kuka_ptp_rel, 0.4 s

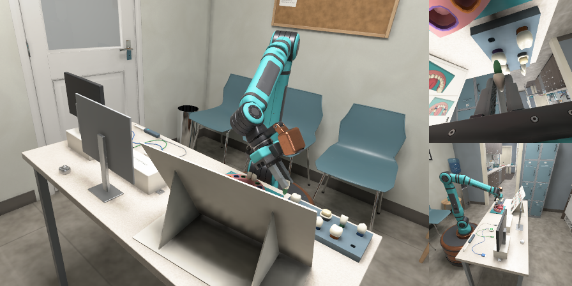R joints -8 -10 123 55 59 -94, 569 226 113, 19 73 -66, -97 26 1, 15. Base. Camera 1334 379 569, -80 -42 -42, -49 87 7

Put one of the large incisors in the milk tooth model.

PTP_REL {A1 4.96, A2 -8.35, A3 6.24, A4 -1.64, A5 -7.25, A6 9.23}
GRIP(0.3)
